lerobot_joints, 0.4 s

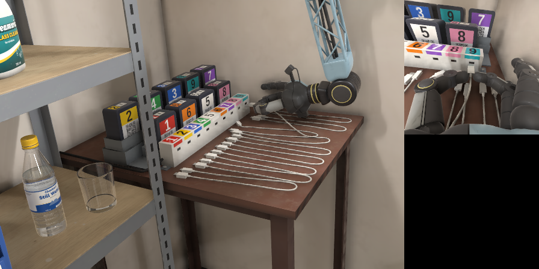R joints 40 94 -14 92 -36 -88 95, 627 -425 42, 96 -7 -26, -6 -100 4, 8, tips 0 -18 159, 30 95 176, 0 13 161, -30 94 176. Torso joints 821. Base. Camera 191 823 484, 43 -82 -37, -90 -43 -9
{"j1.pos": 39.6, "j2.pos": 94.2, "j3.pos": -13.8, "j4.pos": 92.0, "j5.pos": -36.1, "j6.pos": -88.2, "j7.pos": 95.3, "grip.pos": 5, "thumb_x.pos": 0.0, "thumb_y.pos": -17.7, "thumb_z.pos": 159.0, "index_x.pos": 30.3, "index_y.pos": 94.8, "index_z.pos": 176.2, "middle_x.pos": 0.0, "middle_y.pos": 13.3, "middle_z.pos": 161.4, "ring_x.pos": -30.3, "ring_y.pos": 93.6, "ring_z.pos": 176.0, "t1.pos": 820.9, "forward.pos": 0.0, "left.pos": 0.0, "turn_left.pos": 0.0}

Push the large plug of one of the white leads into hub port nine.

{"j1.pos": 38.9, "j2.pos": 94.2, "j3.pos": -14.0, "j4.pos": 91.6, "j5.pos": -35.5, "j6.pos": -87.8, "j7.pos": 95.9, "grip.pos": 0, "thumb_x.pos": 0.0, "thumb_y.pos": -8.7, "thumb_z.pos": 153.0, "index_x.pos": 30.3, "index_y.pos": 93.7, "index_z.pos": 176.1, "middle_x.pos": 0.0, "middle_y.pos": -0.7, "middle_z.pos": 153.4, "ring_x.pos": -30.3, "ring_y.pos": 93.8, "ring_z.pos": 175.9, "t1.pos": 821.3, "forward.pos": 0.0, "left.pos": 0.0, "turn_left.pos": 0.0}
